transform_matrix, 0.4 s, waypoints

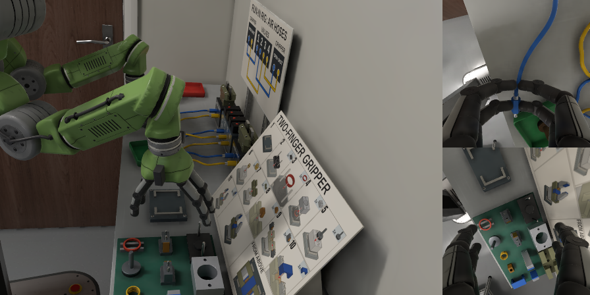R 358 -379 137, 15 4 -99, 85 -52 10, 126, tips 18 -74 147, 18 74 147, -18 74 147, -18 -74 147. L 382 188 34, 5 -1 -100, 91 -40 5, 0, tips 19 8 130, 18 -7 130, -18 -11 129, -18 11 129. Base. Camera 185 -992 642, 34 80 -49, 94 -34 10
right matrix: 0.508 0.849 0.145 0.358 0.854 -0.518 0.039 -0.379 0.108 0.104 -0.989 0.137; gripper: 0.126; thumb: 0.018 -0.074 0.147; index: 0.018 0.074 0.147; middle: -0.018 0.074 0.147; ring: -0.018 -0.074 0.147
left matrix: 0.404 0.913 0.049 0.382 0.915 -0.404 -0.008 0.188 0.013 0.048 -0.999 0.034; gripper: 0.000; thumb: 0.019 0.008 0.130; index: 0.018 -0.007 0.130; middle: -0.018 -0.011 0.129; ring: -0.018 0.011 0.129
base: 0.000 0.000 0.000

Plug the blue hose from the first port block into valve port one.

right matrix: 0.508 0.849 0.146 0.357 0.854 -0.518 0.039 -0.379 0.109 0.105 -0.989 0.137
left matrix: -0.022 0.933 0.358 0.422 1.000 0.026 -0.006 0.192 -0.015 0.358 -0.934 0.090; thumb: 0.019 -0.011 0.116; index: 0.018 0.021 0.108; middle: -0.018 0.015 0.110; ring: -0.018 -0.015 0.110
